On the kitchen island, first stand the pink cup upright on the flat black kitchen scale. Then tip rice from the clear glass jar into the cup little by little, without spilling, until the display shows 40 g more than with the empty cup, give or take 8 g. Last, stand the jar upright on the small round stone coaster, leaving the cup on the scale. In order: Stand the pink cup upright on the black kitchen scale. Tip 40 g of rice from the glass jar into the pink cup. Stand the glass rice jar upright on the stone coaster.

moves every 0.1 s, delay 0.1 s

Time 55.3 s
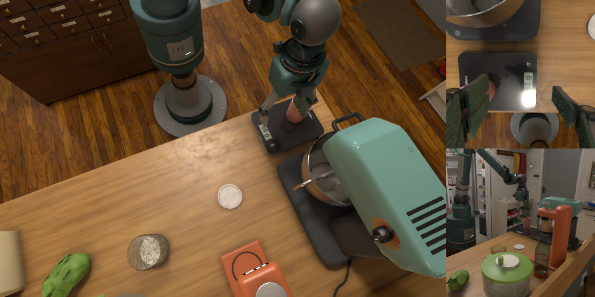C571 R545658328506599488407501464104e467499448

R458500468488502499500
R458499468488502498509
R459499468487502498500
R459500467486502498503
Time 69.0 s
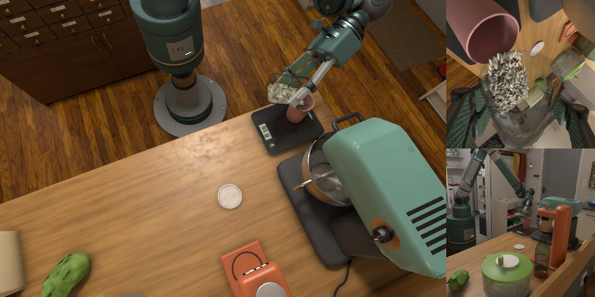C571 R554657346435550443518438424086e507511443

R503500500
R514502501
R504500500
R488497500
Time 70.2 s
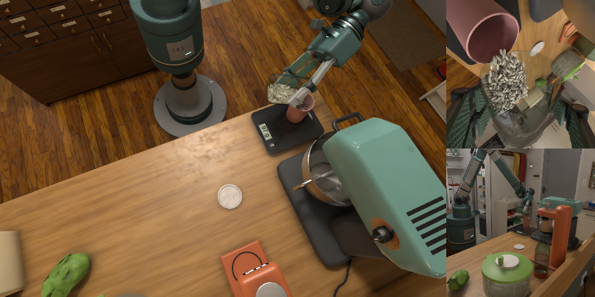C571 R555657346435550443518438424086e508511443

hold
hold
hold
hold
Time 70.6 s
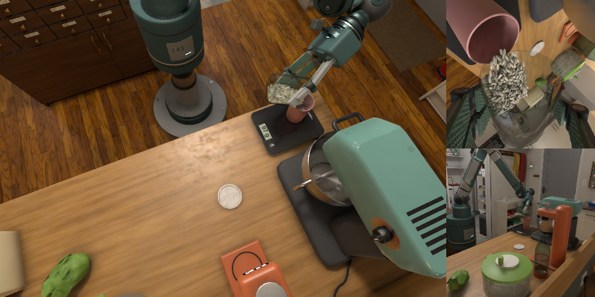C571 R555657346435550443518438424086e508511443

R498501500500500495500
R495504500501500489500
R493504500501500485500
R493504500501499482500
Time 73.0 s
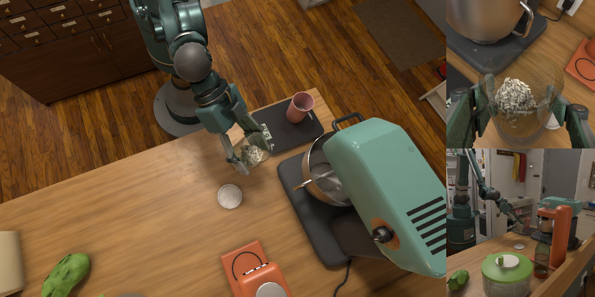C571 R525668299554568451446483417086e460502433

R485506470502499484500
R484507469502500485500
R483512467501500489500
R484518468501499493500
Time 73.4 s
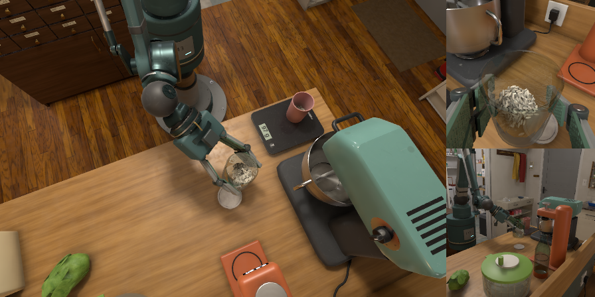C571 R518672285569555453445497416086e456510410

R487523475
R492523484
R497518493500501501500
R499513497
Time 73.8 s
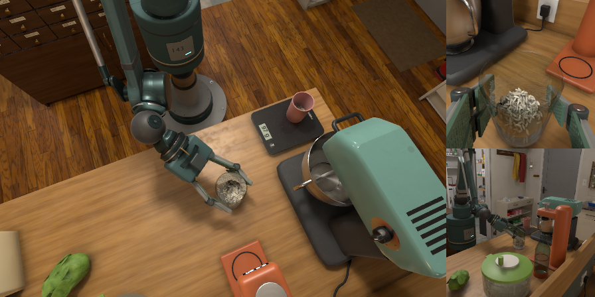C571 R514682276571553454446500416086e454519395

R499507500
R499503500
R500501500
hold
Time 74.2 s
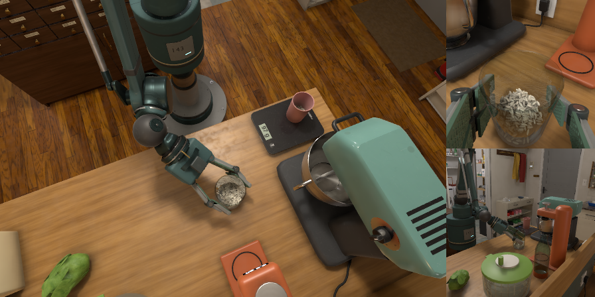C571 R514684276571553454446500416086e455520394

hold
hold
hold
R500500500500500499530
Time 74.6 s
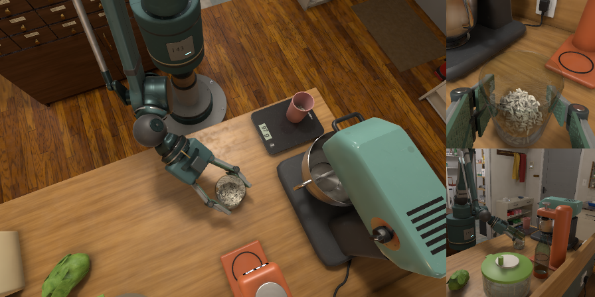C571 R514684276571553454446500416086e455520394

hold
R500500500
hold
hold
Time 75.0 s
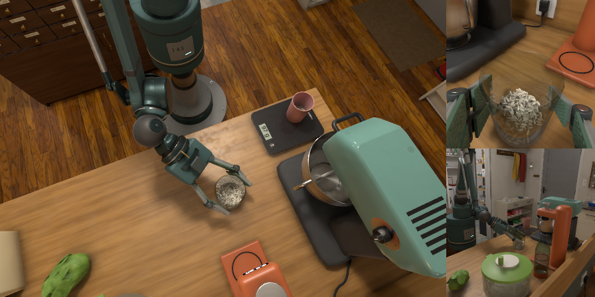C571 R514684276571553454446500416112e455520393

hold
R497498502
R490493507
R482486512
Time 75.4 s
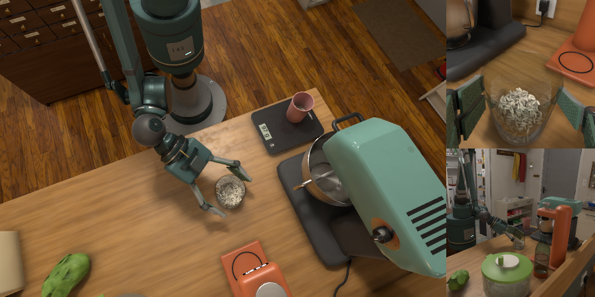C571 R512683278571553454446500416116e454519395

R474480516
R471475519
R471470519
R473467518
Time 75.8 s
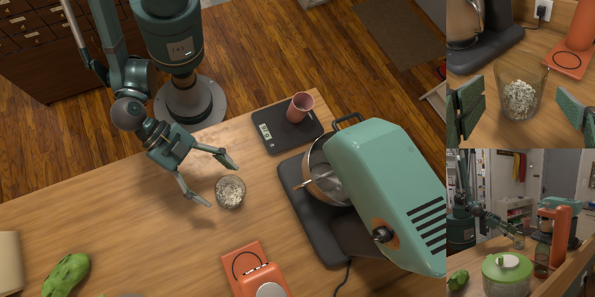C571 R500672286571553454446500416116e448511409

R477467514
R482469511
R487473508
R491479506
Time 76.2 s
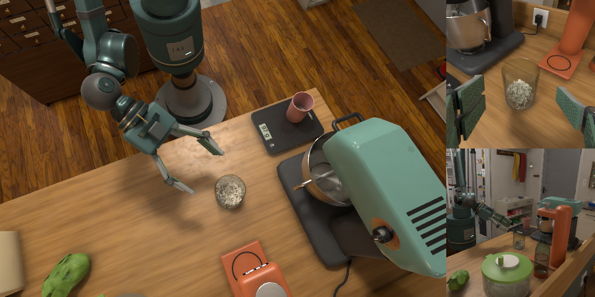C571 R491658291571554454446500416116e445504426

R496489503
hold
hold
R501500499
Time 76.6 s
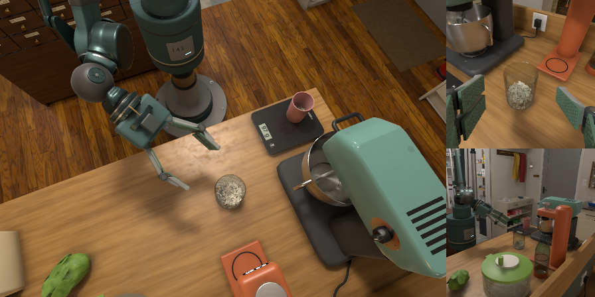C571 R490655292571553454446500416116e445503429

hold
hold
hold
hold
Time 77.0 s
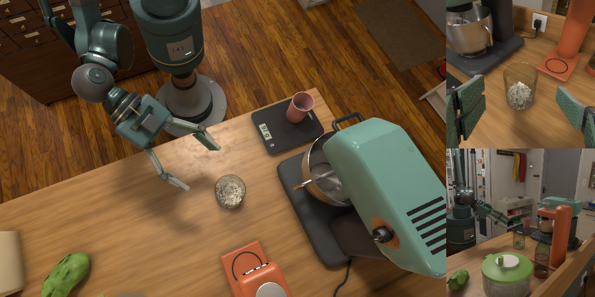C571 R490655292571553454446500416116e445503429

hold
hold
hold
hold
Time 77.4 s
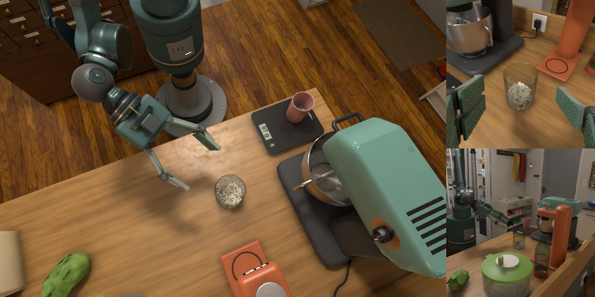C571 R490655292571553454446500416116e445503429

hold
hold
hold
hold
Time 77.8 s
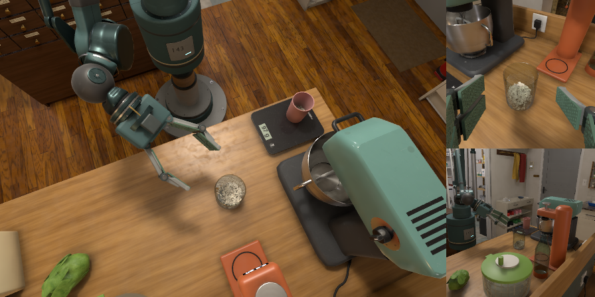C571 R490655292571553454446500416116e445503429

hold
hold
hold
hold
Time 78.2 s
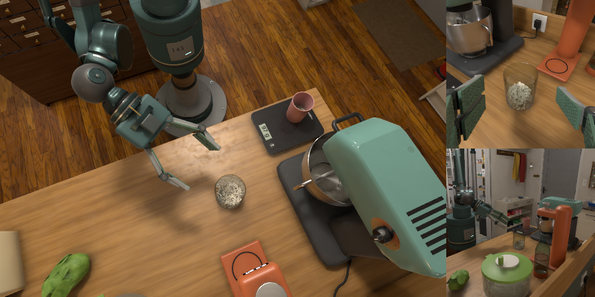C571 R490655292571553454446500416116e445503429

done
